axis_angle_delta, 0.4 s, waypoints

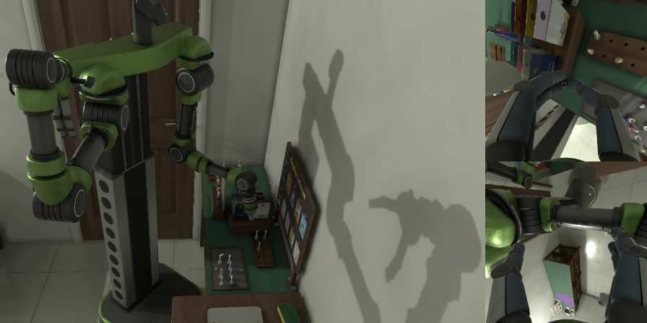R 189 -405 1668, -23 36 -90, 56 -71 -43, 126, tips 0 -75 146, 12 74 147, -12 74 147. L 368 297 920, -22 43 -88, 72 -54 -44, 5, tips 0 11 146, 12 -9 146, -12 -12 147. Base. Camera 1021 -940 2165, -42 71 -56, 83 55 9

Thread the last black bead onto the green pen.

right position: -0.1 0.0 0.0
left position: -7.8 11.3 5.2; rotation: 0.17 0.66 -0.73 27.8; gripper: 0.0; thumb: 0.0 -0.3 -0.1; index: 0.0 0.0 0.1; middle: 0.0 0.3 -0.1
base: 0.0 0.0 0.0
